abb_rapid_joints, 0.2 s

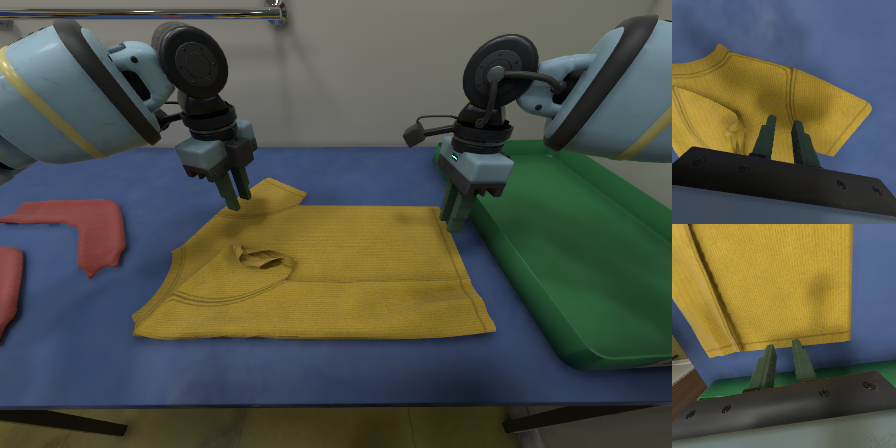R joints 143 36 -95 91 -71 99 -34, 544 -192 54, -16 0 -99, 99 0 -16, 23. L joints 135 32 -83 85 96 -101 -56, 594 175 60, -1 0 -100, 94 -35 -1, 23. Torso joints 213. Base. Head 0 45. Camera 255 0 332, 71 0 -71, 0 -100 0
T_ROB_R: MoveAbsJ [142.6,36.4,-94.9,91.3,-70.9,98.7,-34.5], vmax, fine, tool0;
T_ROB_R: g_MoveTo 23.3;
T_ROB_L: MoveAbsJ [135.4,31.5,-83.4,84.8,95.6,-101.3,-56.5], vmax, fine, tool0;
T_ROB_L: g_MoveTo 22.9;
Set_torso [213.2];
Set_base [0.0,0.0,0.0];
Set_head [0.0,45.0];

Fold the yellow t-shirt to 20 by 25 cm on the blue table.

T_ROB_R: MoveAbsJ [143.1,35.1,-95.9,88.1,-73.9,96.2,-37.0], vmax, fine, tool0;
T_ROB_L: MoveAbsJ [135.0,26.1,-83.7,74.5,93.3,-100.6,-66.1], vmax, fine, tool0;
Set_torso [212.0];
Set_base [0.0,0.1,0.0];
Set_head [-0.2,44.9];
